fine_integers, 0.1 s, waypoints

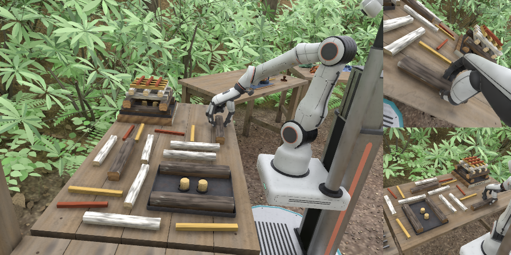R 380 -224 39, 0 1 -100, 100 -2 0, 34, tips 22 39 176, 34 94 178, 9 95 177, -14 57 86, -30 57 78. Base. Camera 493 1058 600, 2 -91 -42, -100 -5 6
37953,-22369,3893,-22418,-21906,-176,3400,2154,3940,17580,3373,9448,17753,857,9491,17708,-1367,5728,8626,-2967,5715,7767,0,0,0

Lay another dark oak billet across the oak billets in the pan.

38231,-22301,5125,-22325,-22003,-51,1929,2457,6841,16670,3209,7982,17357,864,8165,17221,-1372,5804,8333,-2972,5790,7544,-13,33,1
